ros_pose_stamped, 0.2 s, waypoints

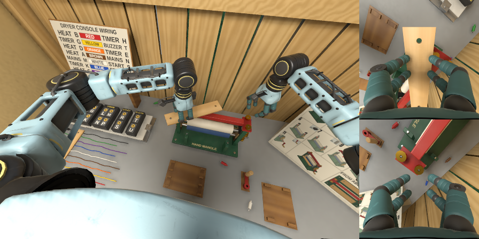R 564 -229 1067, 0 0 -100, 77 64 0, 33, tips 19 -25 131, 19 25 131, -19 24 131, -19 -24 131. L 452 89 1075, 5 3 -100, 84 53 6, 35, tips 19 26 129, 19 -26 130, -19 -25 130, -19 26 130. Base. Camera 121 17 1549, 53 13 -84, 24 -97 0
right_pose: {position: {x: 0.5636, y: -0.2285, z: 1.0673}, orientation: {x: -0.427, y: -0.904, z: 0.000, w: 0.001}}
right_gripper: {position: 0.0333}
right_thumb: {thumb_x: 0.0186, thumb_y: -0.0248, thumb_z: 0.1310}
right_index: {index_x: 0.0186, index_y: 0.0247, index_z: 0.1314}
right_middle: {middle_x: -0.0186, middle_y: 0.0241, middle_z: 0.1309}
right_ring: {ring_x: -0.0186, ring_y: -0.0244, ring_z: 0.1308}
left_pose: {position: {x: 0.4518, y: 0.0891, z: 1.0746}, orientation: {x: 0.483, y: 0.875, z: 0.028, w: 0.015}}
left_gripper: {position: 0.0353}
left_thumb: {thumb_x: 0.0186, thumb_y: 0.0258, thumb_z: 0.1287}
left_index: {index_x: 0.0186, index_y: -0.0257, index_z: 0.1298}
left_middle: {middle_x: -0.0186, middle_y: -0.0255, middle_z: 0.1298}
left_ring: {ring_x: -0.0186, ring_y: 0.0258, ring_z: 0.1298}
base: {forward: 0.0000, left: 0.0000, turn_left: 0.000}

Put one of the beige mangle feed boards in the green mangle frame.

right_pose: {position: {x: 0.5635, y: -0.2288, z: 1.0673}, orientation: {x: -0.425, y: -0.905, z: 0.000, w: 0.001}}
right_gripper: {position: 0.0342}
right_thumb: {thumb_x: 0.0186, thumb_y: -0.0247, thumb_z: 0.1311}
right_index: {index_x: 0.0186, index_y: 0.0247, index_z: 0.1315}
right_middle: {middle_x: -0.0186, middle_y: 0.0243, middle_z: 0.1307}
right_ring: {ring_x: -0.0186, ring_y: -0.0246, ring_z: 0.1305}
left_pose: {position: {x: 0.4070, y: 0.0087, z: 1.0072}, orientation: {x: 0.661, y: 0.749, z: 0.030, w: 0.030}}
left_gripper: {position: 0.0202}
left_thumb: {thumb_x: 0.0185, thumb_y: 0.0001, thumb_z: 0.1187}
left_index: {index_x: 0.0186, index_y: 0.0159, index_z: 0.1073}
left_middle: {middle_x: -0.0186, middle_y: 0.0155, middle_z: 0.1068}
left_ring: {ring_x: -0.0186, ring_y: -0.0147, ring_z: 0.1082}
base: {forward: -0.0004, left: 0.0002, turn_left: 0.000}
